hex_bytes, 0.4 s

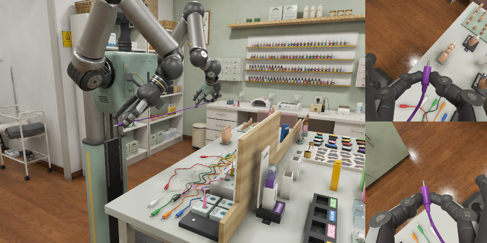R -178 182 773, -61 70 -37, -38 14 91, 5, tips 0 -12 144, 23 77 145, 0 11 146, -23 78 145. L 144 185 1286, 6 70 71, 99 -14 5, 5, tips 0 12 144, 23 -78 145, 0 -10 146, -23 -78 145. Base. Camera 1323, 0 23 97, 100 -1 0

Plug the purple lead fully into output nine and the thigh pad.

7FC7F77F5800800800FFF8008008008008008008008008008008008007FD80D800800800800FFF800800800800800800800800800800800800800800800
